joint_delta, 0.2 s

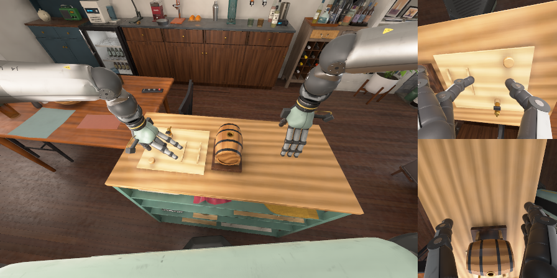R joints -37 135 32 116 -61 25 -22, 479 -322 174, 0 0 -100, -99 17 0, 126, tips 0 -75 145, 23 74 147, 0 74 147, -23 74 147. L joints 118 42 -125 113 -59 16 49, 496 188 111, 0 -16 -99, 35 92 -14, 57, tips 0 43 145, 23 -102 129, 0 -32 147, -23 -102 129. Torso joints 755. Base. Camera 131 -5 607, 64 -4 -77, -6 -100 0

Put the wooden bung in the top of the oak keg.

Rt500500500i500500500m500500500r500500500 L478494495490441457452489t500490500i500500500m500503500 B500500500
